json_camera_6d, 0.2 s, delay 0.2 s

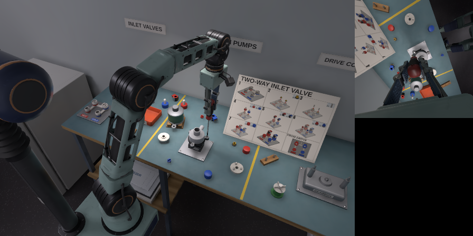R 135 -43 961, 2 74 67, -63 53 -57, 31. Base. Camera 868, -2 -74 -68
{"arm": {"position": [0.135, -0.043, 0.961], "rotation": [0.774, 0.413, -0.480, -0.633, 0.528, -0.566], "gripper": 0.031}, "base": [0.000, 0.000, 0.000]}

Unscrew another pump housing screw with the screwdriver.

{"arm": {"position": [0.133, -0.042, 0.959], "rotation": [-0.009, 0.673, -0.740, -1.000, 0.006, 0.018], "gripper": 0.000}, "base": [0.000, 0.000, 0.000]}
